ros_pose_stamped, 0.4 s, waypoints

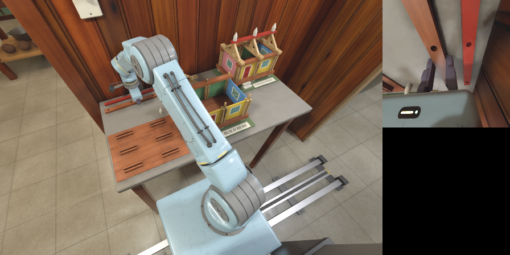R 672 145 5, -1 0 -100, 100 3 -1, 21. Base. Camera 6 154 611, 53 -24 -81, -42 -91 0
pose: {position: {x: 0.6716, y: 0.1451, z: 0.0049}, orientation: {x: -0.698, y: -0.716, z: 0.002, w: 0.002}}
gripper: {position: 0.0209}
base: {forward: 0.0000, left: 0.0000, turn_left: 0.000}

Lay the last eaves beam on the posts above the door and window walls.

pose: {position: {x: 0.6106, y: 0.1288, z: 0.1391}, orientation: {x: -0.697, y: -0.717, z: 0.001, w: 0.002}}
gripper: {position: 0.0002}
base: {forward: 0.0000, left: 0.0002, turn_left: 0.000}
